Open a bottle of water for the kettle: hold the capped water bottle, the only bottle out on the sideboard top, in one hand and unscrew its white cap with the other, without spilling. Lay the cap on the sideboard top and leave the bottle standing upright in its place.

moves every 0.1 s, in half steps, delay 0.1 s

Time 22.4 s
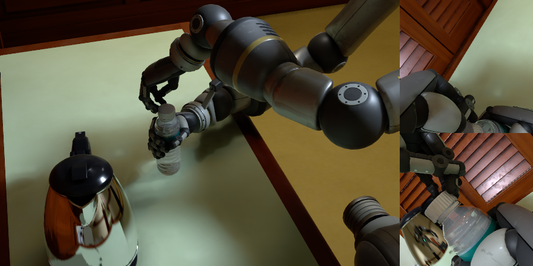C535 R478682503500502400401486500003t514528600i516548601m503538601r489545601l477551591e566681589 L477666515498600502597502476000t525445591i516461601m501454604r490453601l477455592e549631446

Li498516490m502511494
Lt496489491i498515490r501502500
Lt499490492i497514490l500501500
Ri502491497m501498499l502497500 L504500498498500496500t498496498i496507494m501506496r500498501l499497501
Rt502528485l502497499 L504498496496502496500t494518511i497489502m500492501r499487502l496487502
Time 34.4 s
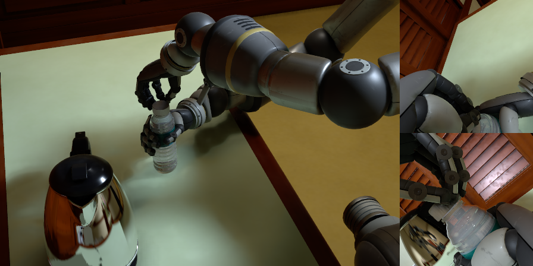C535 R477681505501501400401489499006t513532600i519553602m504548601r490557602l477559592e565680590 L477667516500600501581501442000t526449591i517457601m504449603r489453601l477447592e548620444

L493500491498464500500t493492498l500506500e496484502
L495500488498466500500m501512496r501503499l500506500e496484504
L497500488498476500500t494492496i500516491m501513495r501504498l500505500
Lt494489492l500504500
Li499516491m500513494
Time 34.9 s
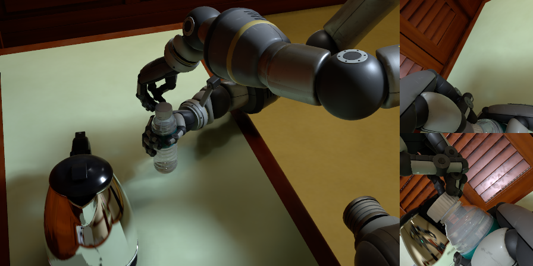C535 R477682504500502400401487500005t514532600i517551601m504548601r490557602l478559592e566680590 L476667516499600501593501464000t526442589i516462600m503453604r490454601l477454592e547617445

R498502500500500500500 L498502500500500500500i499517490m502514493l500502500
Lt495490492i498517489r500503499
Lt496489492i497517489l500502500
hold
Lt496489491i496516489r500502500
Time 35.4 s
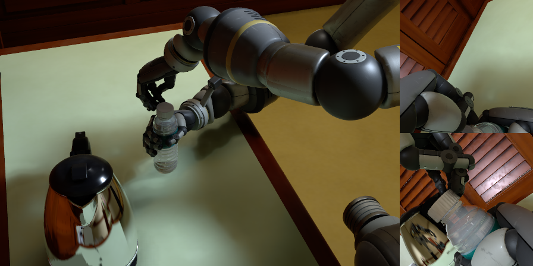C535 R477682504500504400401486500004t514533599i517551601m504548601r490557602l477559592e565680590 L476667517499600501593502463000t527442590i517463600m505458603r490457600l477457592e547618445

Lt499489491i494516489
L502500498498500498500t498495497i494509493m499506497r500497501l499496501
L502498498496500496500t495517511i495492500m499491501r499490502l498486502
L502494496496498496500t492542517i495471504m500480502r499480502l499474500
L500490496t491547515i494466504m499477501r500477501
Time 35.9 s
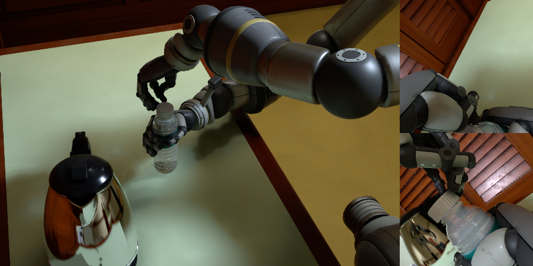C535 R477682504500503400401486500004t514533599i517551601m504548601r490557602l477559592e565680590 L476666517500600500593500464000t530450595i517461600m504452604r489451602l475449594e547617446

R500504500 L500486496t490535506i497474502m499480501l501487499
Rt504528484l501498500 L500486498500498500500t492516500i498487500m499490500r500491500l502493499
R500506500 L500488498t493505499m500497500
L500492496500498500500
R500508500498500498500 L500494496t498500499m501501500
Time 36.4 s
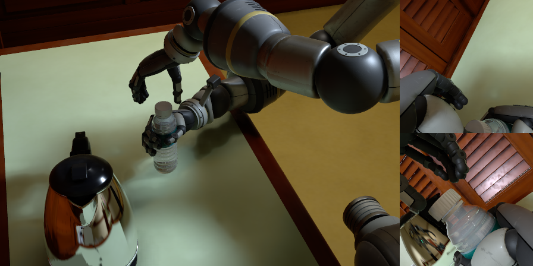C535 R477682505500502400401487500004t515533599i517551601m504548601r490557602l477558592e566680590 L476662516500600499594500465051t516492606i513429604m503428605r489430602l477428592e547615445

R498508502 Lt498500499
R498510502498502498500 L500500500500498498500
hold
R500510502
R500512502498500498500 L498500498t499500500
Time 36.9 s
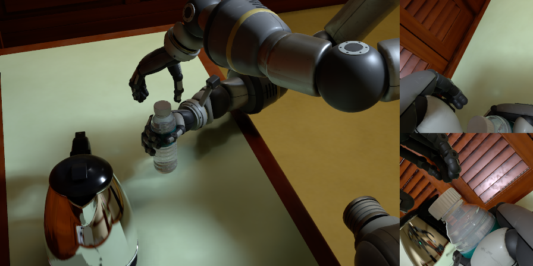C535 R476682505499501400401487501004t516533599i517551601m504548601r490557602l478558592e566681589 L476662515501600499594499467051t514492605i513429604m503428605r489430602l477428592e547615445

R500512502t501528484l501500500
R500512502
R500512502498502496500 L498502500
L498504500
R500512500 L498504500
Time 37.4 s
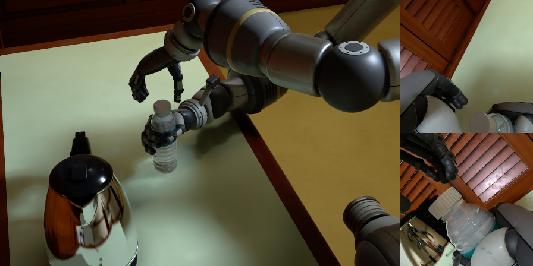C535 R476682506499500400401488501004t516533599i517551601m504548601r490557602l479558592e566681589 L476662515501600499594499467051t513492605i513429604m503428605r489430602l477428592e547615445

L498504500
L498504500
L498504500
R500512500 L498504500
Lt499500499
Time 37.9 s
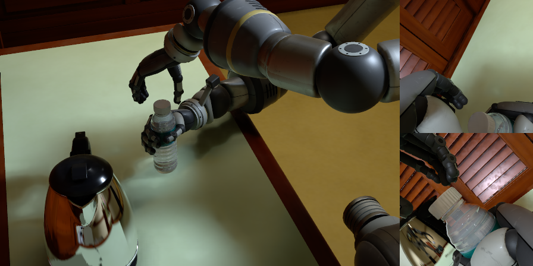C535 R476682506499500400401489501004t516533599i517551601m504548601r490557602l479558592e566681589 L476662515501600499594499467051t513492605i513429604m503428605r489430602l477428592e547615446

Rt500527485l499499500
hold
Lt500499500i501500500r500501500
L500504498t500496500i500504500m500504500r500504500l500503500
L500510498t500494500m500505500r500505500l500504500
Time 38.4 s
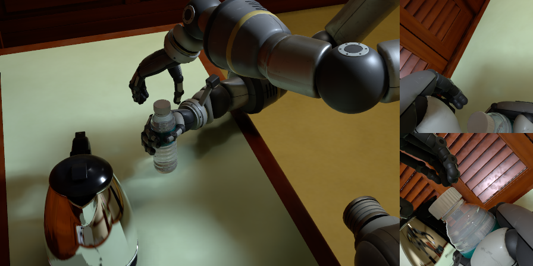C535 R476682506499500400401489501004t516533599i517551601m504548601r490557602l478558592e566681589 L476663515501600499594499467051t513492604i513429604m503428605r489430602l477428592e547615446

L500516498m500505500r500505500
L500518500t500496500i500503500m501505500r500505500l500503500
L500516500t500496500m501505500r500505500l500503500
L500512498t500496500m500505500r500506500l500503500
Lt500496500i500501500m500506500r500506500l500503500
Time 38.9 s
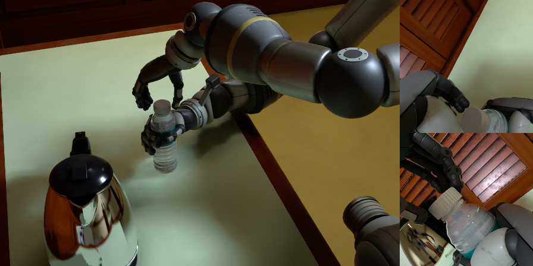C535 R476682506499500400401489501004t516533599i517551601m504548601r490557602l478558592e566681589 L477666515501600499594499467037t513485604i513436604m503435606r489438602l477434592e547617445

Rt499527485l501499500 L500504500t500496500m500506500r500506500l500503500
Lt500496500i499501500m501506500r500506500l500503500
Lt500496500m500506499r500506500l500503500
Lt500501500i500501500m500501499r500506500l500503500
Li501501500r500506500l500504500
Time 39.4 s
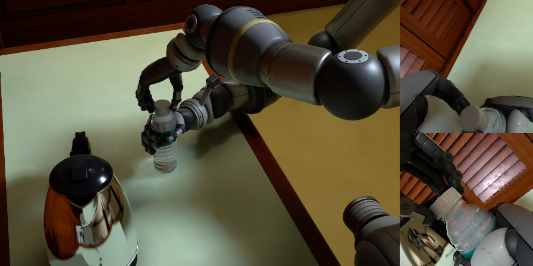C535 R476682506499500400401489501004t515533599i517551601m504548601r490557602l479558592e566681589 L477667515501600499594499467029t513480605i513438604m503441606r489448603l477439592e547617445

Li502501501r500506500l500505500
Li502501501r500506499l500505500
Lr500505499l500506500
Li501503500l500506500
L498502500i501503500l500506500
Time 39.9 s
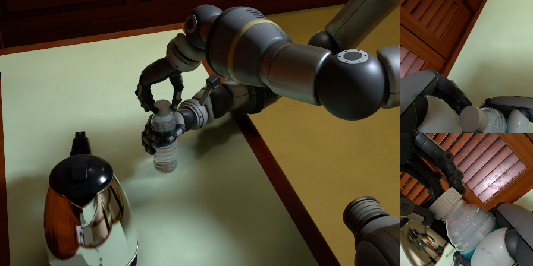C535 R476682506499500400401489501004t515533599i517551601m504548601r490557602l479558592e566681589 L477667515501600499594499467030t513482604i516438605m503440605r489457602l477447592e547618445

L498504500t500495499i501500500r500490501l500497500
Lt502474492i501510498m501507498r500486500l501492499
Lt505458479i500521493m501513496
Lt507453470i500528489m501517493
Lt507455471l500499500
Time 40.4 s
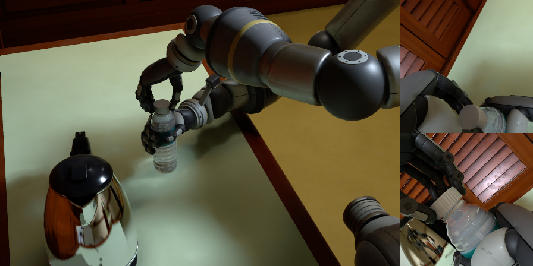C535 R476682506499500400401489501004t515533599i517551601m504548601r490557602l478558592e566681589 L477667515501600499594499466024t512476604i517439605m503440605r489445602l477443591e547618445

L498502500500496500500t508455470i499530488m501520492r500502500l500502500
L498502502500482500500i497531488e497492508
L498500502500468500500
L498502502500460500500
L498502500500460500500
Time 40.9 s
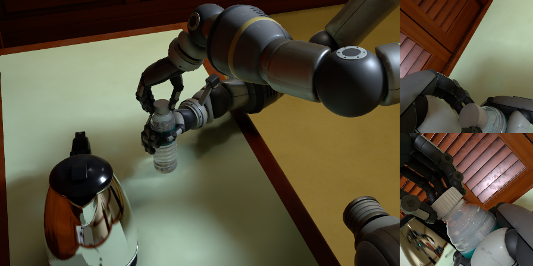C535 R476682506499500400401489501004t515533599i517551601m504548601r490557602l478558592e566681590 L477667515500600500598500482023t510476603i519440605m504440605r489446602l477444591e546617447

L498502498500460500500
L498502498500464500500t515455470
hold
L498502498498492498500t519455469i498528488
hold
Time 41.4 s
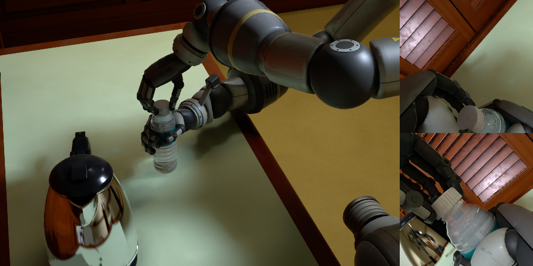C535 R476682506499500400401489501004t515533599i517551601m504548601r490557602l479558592e566681590 L477667515500600500600500508022t504475603i519442605m504440606r489446602l477444591e546617451

Lt520455468
L498502498500494498500
L498502498500482498500t522454467i500528488m500521491
Rt499527485i500487496l499499500 L498502500500470500500
L498502500500462500500e497516530
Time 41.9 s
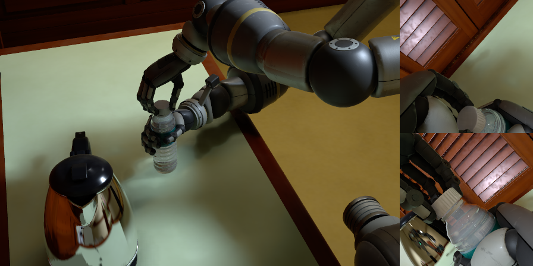C535 R476682506500500400401489500004t515533599i517551601m504548601r490557602l479558592e566681590 L477667515500600499599500514023t503476603i517441605m504440606r489446602l477444591e545617453

L498502498500464500500
L498502498500478498500
hold
hold
L498502496500486498500
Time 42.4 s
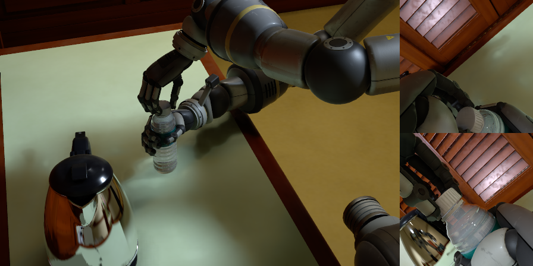C535 R477682505500500400401489500004t514533599i517551601m504548601r490557602l478559592e565680590 L477667516500600500594500534022t503476603i518443605m505439606r489446602l477444591e545619458

L498502498500474498500
L498502498500468498500
L500502498498468498500t523454466m499523490
L500502496498478498500r501507498
L500502498
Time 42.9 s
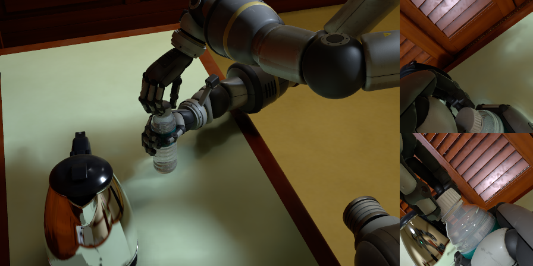C535 R477682505501501400401489499004t514533599i517551601m504548601r490557602l478559592e565680590 L477667516500600500587500550021t500475602i518444604m504439606r489445602l477444591e544619463

hold
hold
L500502498500486498500t525453466i499525489m501522491
L500502498500476498500
L500502498500472498500
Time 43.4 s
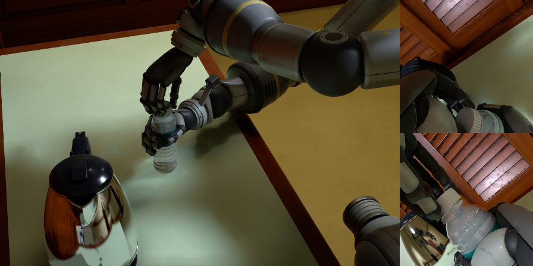C535 R477682505500501400401489499004t514533599i517551601m504548601r490557602l478559592e566681590 L477667515500600499584501554021t500475602i518444604m503439606r489447602l477444591e544620464

L500502498500474498500r500504499
L500502498500484498500i498527488m501520491r500499500
Rt499526486l500498500 Lt509455467m502515493r500496501
Lt500458471i501532486m503510495
Lt495460473i500533486r500502500
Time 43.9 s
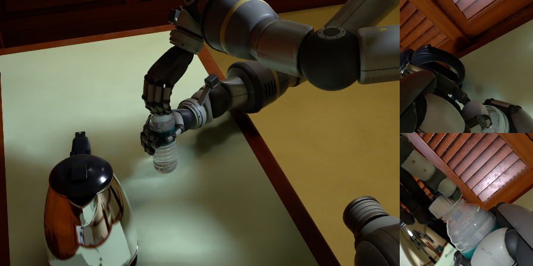C535 R476682506499500400401490501004t515533599i517552601m504548601r490557602l478558592e566680590 L477667515501600499574500567014t532470601i517438605m501448603r490449601l477444591e544620469

Rl500501500 L494500505502498500500t491462476i501532487m502510496r500504499l500503500
L494500505502488500500t487468484i502527491m502508498l500504500
L494500503502478502500t484474489i503523493m502506498
Rl500498500 L494500503502466502500t482479492i503520495m502504499r500500501
L492502503502456500500t481479492i502519495
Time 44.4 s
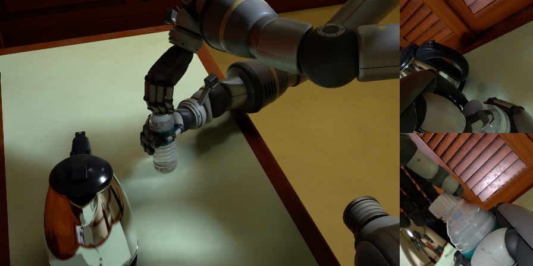C535 R476682506499500400400490501004t515533599i517552601m504548601r490557602l478559592e566680590 L477667515500600499565501576016t530472603i516439605m502448604r490452600l477448591e545620474

L494502503502452500500t484478492i501518496e509490571
L498504500500456500500t488478492r500501500
L498504498500474500500t493478492
Lt497478493i499515496
L498504498500500500500r500499500
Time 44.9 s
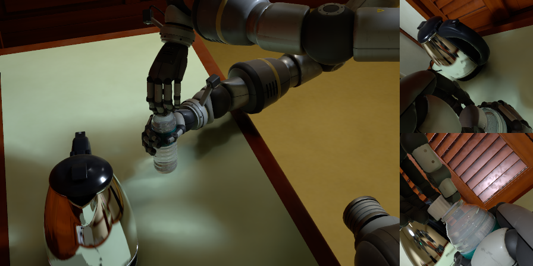C535 R477682506499500400401489501004t514533599i517551601m504548601r490557602l478558592e566681589 L477667515501600500537500593024t513478605i518441606m502442606r490453601l477448591e547619487

Lt499478493i498513496
L498504500
Lt499483496i499510498m501508497
Lt500494499i500503499m501503499
L498502500500506500500t500501500i501500500m500499500
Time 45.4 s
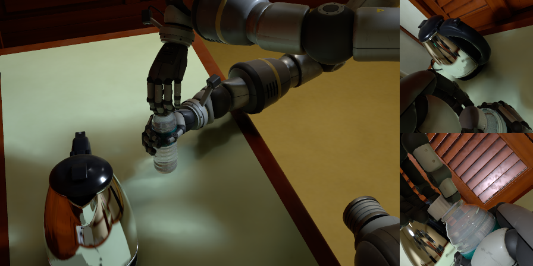C535 R477682506499500400401489501004t514533599i517550601m504548601r490557602l478558592e566681589 L477667515500600500536500593025t513479605i518441606m502442606r490452601l477448591e547619487

L498502500500530500500i500499500l500499500
L496502500500556500500t499500500m500499500r500499500l500498500
L498502498500580500500t499500500i500499500m500499500r500498500l500498500e486494399
L498502500500594498500t499502500i500497500m500497500r500496500l500496500
L500502500500598498500t499506499i500494500m500495500r500491500l500491500
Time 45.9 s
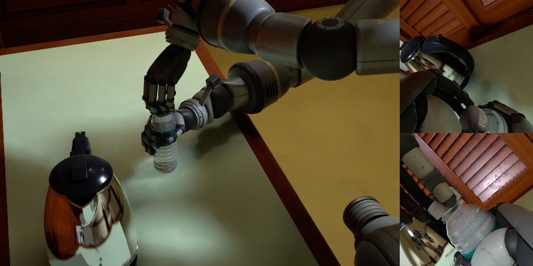C535 R476682506499500400401489501004t514533599i517551601m504548601r490557602l478558592e566681589 L477667515500600499567501574029t513482605i518439606m502441607r490451601l477446591e545619472

L498502500502600498500t499509499i500492500m501493499r500486501l500487500e505496405
L498502500502600498500t500506499i500495500r500487501l500489500
L498502500502598500500t500493500i500504500m501505499r500502501l500504500
L498502500502598500500t500492500i499505500m501506500r500505500l500506500e515506442
L498502500502598500500t500493500i499505500m500506500e510498461
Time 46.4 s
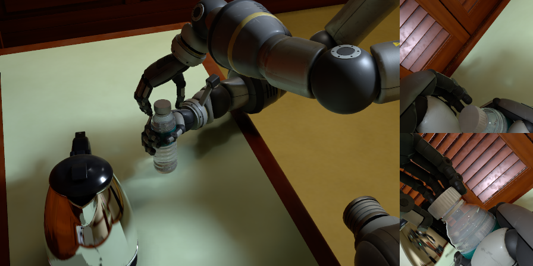C535 R476682506499500400401489501004t514533599i517551601m504548601r490557602l478558592e566681590 L477667515501600499600499493041t512487605i518433606m503435606r490437602l477435592e546619449

L496500498502588500500t500494500i500506500m500506500r500505500l500504500
L496500500500572500500i500507500m500506500r500505500l500505500
L498502500500544500500t500500499i500507499m500500499r500505500l500505500
L498502500500518500500t500495499i500504499m500502499l500504500
Lt500487496i500505498m500504498
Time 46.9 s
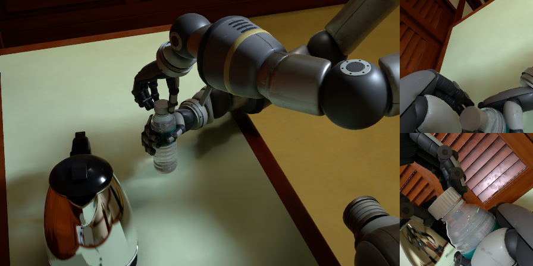C535 R476682506499500400401489501004t514533599i517550601m504548601r490557602l478558592e566681589 L477667515500600500571500430028t513482605i518441606m503441606r490447602l477445592e548621443

L498500500500498500500t501481495i500508498m501506498
L498500500500474500500t500486497i500507499m501505499
L498500500498444500500i499507498
L500500500498420500500t501487497e495502513
L498502500500406500500m500506498
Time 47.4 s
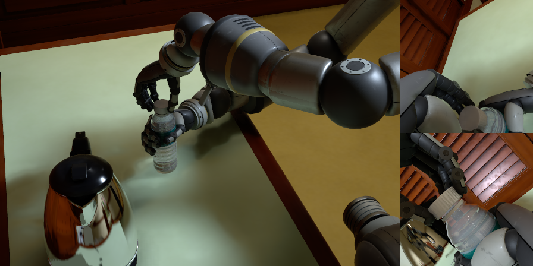C535 R476682506499500400401489501004t514533599i517551601m504548601r490557602l478558592e566681589 L477667515500600499587499451026t512479604i518441605m504441606r490448602l477446592e548620444

L496502500502400500500
L498500500500398500500t502486497i500508499
L498500500500398500500t502487497i500507499
L498502500500398500500e490498589
L498502500498400500500t502487497e493488601
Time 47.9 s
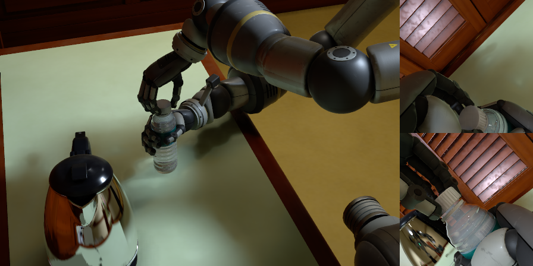C535 R476682506499500400401489501004t514533599i517551601m504548601r490557602l478558592e566681590 L477667515501600500592499539026t512479604i518441606m503441606r490448602l477446592e545621461

L498500500498402500500
L498502500498412500500
L498502498498428500500t502490498i499506499m500505499
L500500498500458500500t501497500i500502500m500502500
L500500498500484500500t500501500i500499500m500499500
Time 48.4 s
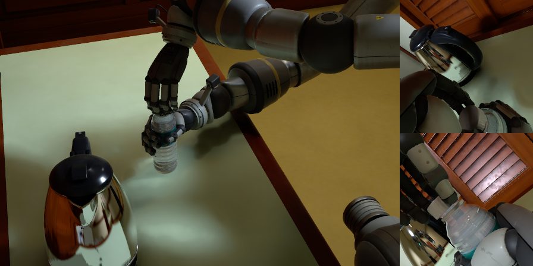C535 R476682506499500400401489501004t514533599i517550601m504548601r490557602l478558592e566681590 L477667515501600500543500590026t513479605i518440606m503441606r490448602l477446592e546620484

Lr500499500l500499500
Lt499501500i500499500r500498500l500498500
Lm500499500r500498500l500498500
Lt499503500i500497500m500497500r500496500l500496500
Lt500507499i500494499m500494499r500492500l500491500
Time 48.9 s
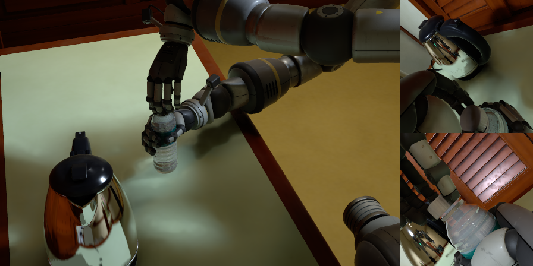C535 R476682506499500400401489501004t514533599i517551601m504548601r490557602l478558592e566681589 L477666515501600500536500593030t513481605i518438606m503440606r490446602l477445592e547619486

Li499494499m500494499r500488500l500489500
Li499497500r500490500l500491500
R500512500500500500500 Lt500502500l500495500
Li500501500
L498502500500506500500
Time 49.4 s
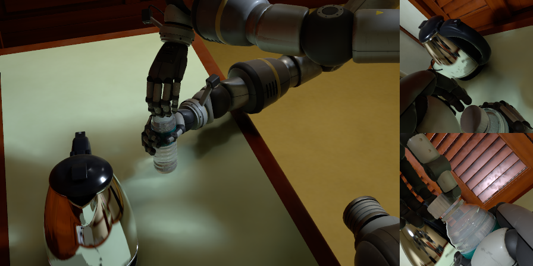C535 R476682506499500400401489501004t514533599i517551601m504548601r490557602l478558592e566681590 L477666515501600500536500593043t512488604i518433606m503433605r489433602l476432592e547619486

L496502500500528500500
L498502500500556500500e487498421
L498502498500578500500
L498502498500592498500
L498504500502598498500e500496396
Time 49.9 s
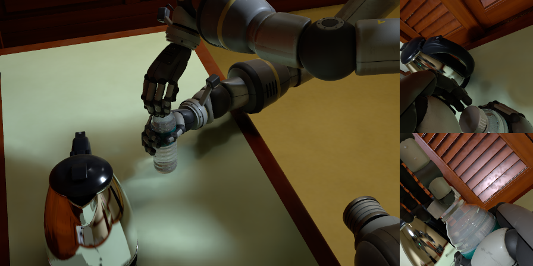C535 R476682506499500400401489501004t514533599i517551601m504548601r490557602l478558592e566681590 L477666515500600499567501574043t512489604i518434605m503433605r489433602l476432592e545619472

L500502500502600498500
L500500500502600500500
L498500500502598500500t500498500i500502500m500502500r500502500l501502500e516502430
R498514502 L498502500500596498500t500495500i500505500m500505500r500505500l501505500
L498502500500594498500t500495500r500505500l500505500
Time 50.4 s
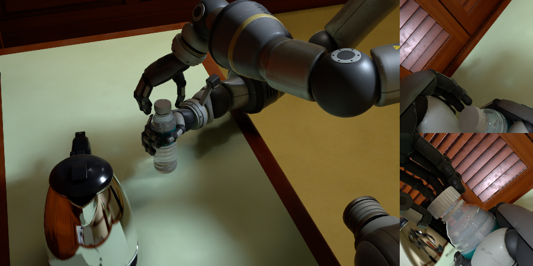C535 R476682506499500400401489501004t514533599i517551601m504548601r490557602l478558592e566681589 L477666515500600499599499484041t512488604i518435605m503434605r490434602l477433592e547619446

L496504500502586500500t500495500i500505500m500505500r500505500l500504500
L496502498502574500500t500496500i500505500m500505500r500505500l500504500
L498502498500546500500t500496500i500505500m500505500r500505500l500505500
L498502500500520500500t500496500i500501500m500505500r500505500l500505500
L498502500500506500500t500498500i500502500m500501500r500505500l500505500
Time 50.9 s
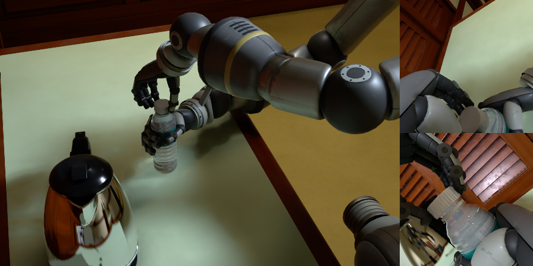C535 R476682506499500400401489501004t514533599i517550601m504548601r490557602l478558592e566681589 L477666515500600500571500430029t513482604i518440606m503441605r490442602l477441592e548623444

L498502500500500500500t501491498i500506499m500502499
L498502500500474500500t501485496i500510497m501503498e497486494
L498502500498446500500t501483495i500510497m501505498
L498502500498424500500t501483495i499511497m500507498e497490508
L498500500500412500500t502484496r500501500l500501500
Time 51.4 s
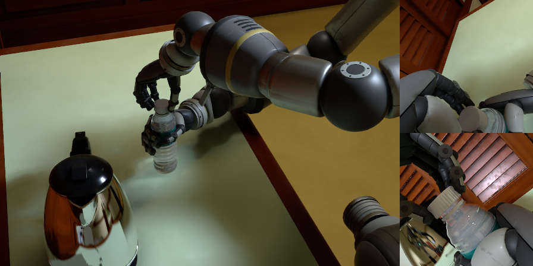C535 R476682506499500400401489501004t514533599i517551601m504548601r490557602l478558592e566681590 L477667515500600499582499443026t512479604i518441605m504441605r490446602l477445592e548620443

L498500500500404500500t503484496
L498502500500400500500
L496502500500398500500e487494574
L498502500500398500500
L498502500498398500500
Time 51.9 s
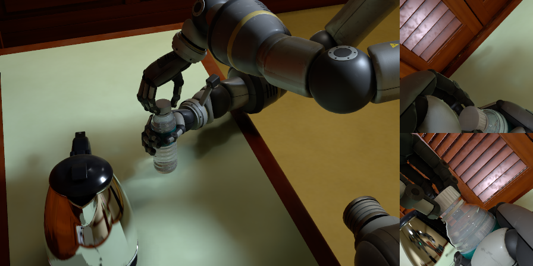C535 R476682506499500400401489501004t514533599i517551601m504548601r490557602l478558592e566681590 L477666515501600500594499535025t512479604i518441605m503441605r490447602l477446592e545620460

L498502500498400500500
L498502500500410500500
L498502498500424500500
L500502498498452500500
L500502500498480500500
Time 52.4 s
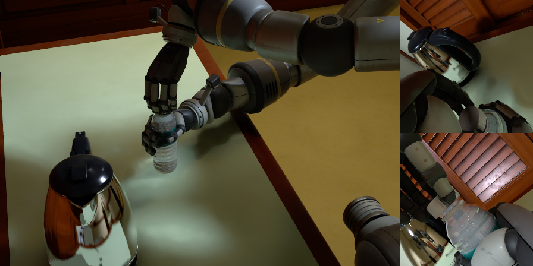C535 R476682506499500400401489501004t514533599i517550601m504548601r490557602l478558592e566681590 L477666515501600500540500592025t513479604i518441605m503441605r490447602l477446592e547620486

hold
hold
L498500498t501486497i499510498m501505499
L498500498500506500500t500494499i500504499m500502499
L496500498500530500500t500501500i500500499m500500499e489496451
